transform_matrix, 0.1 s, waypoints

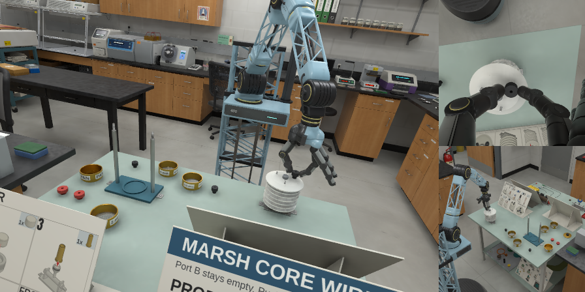R 657 271 171, 1 -1 -100, 21 98 0, 21, tips 0 -25 176, 30 122 160, 0 20 177, -30 121 160. Base. Camera 1526 151 619, -89 -17 -43, -24 96 11
matrix: -0.977 0.211 0.006 0.657 0.211 0.977 -0.005 0.271 -0.007 -0.004 -1.000 0.171; gripper: 0.021; thumb: 0.000 -0.025 0.176; index: 0.030 0.122 0.160; middle: 0.000 0.020 0.177; ring: -0.030 0.121 0.160
base: 0.000 0.000 0.000

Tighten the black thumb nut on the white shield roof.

matrix: -0.904 0.428 0.006 0.657 0.428 0.904 -0.006 0.271 -0.008 -0.003 -1.000 0.171; gripper: 0.005; thumb: 0.000 -0.015 0.172; index: 0.030 0.114 0.165; middle: 0.000 0.006 0.172; ring: -0.030 0.115 0.165
